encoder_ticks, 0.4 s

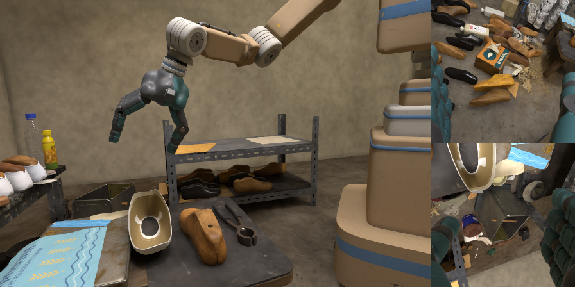R joints 24 47 70 18 -80 38, 547 -675 239, 12 -47 -87, 71 -57 41, 121, tips 0 -75 180, 43 72 183, 14 72 183, -14 72 183, -43 72 183. L joints -15 42 101 109 -37 29, 455 321 249, 68 -60 -43, -50 -80 32, 156, tips 0 97 180, 43 -93 183, 14 -93 183, -14 -93 183, -43 -93 183. Torso joints 252. Camera 984 -191 316, -84 -52 -16, -52 85 -4
2325,2580,2848,2251,1142,2479,121,0,-75,180,43,72,183,14,72,183,-14,72,183,-43,72,183,1881,2522,3197,3284,1624,2376,156,0,97,180,43,-93,183,14,-93,183,-14,-93,183,-43,-93,183,252

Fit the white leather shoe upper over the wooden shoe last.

2324,2602,2880,2273,1134,2495,121,0,-75,180,43,72,183,14,72,183,-14,72,183,-43,72,183,1880,2539,3214,3315,1644,2358,156,0,97,180,43,-93,183,14,-93,183,-14,-93,183,-43,-93,183,211
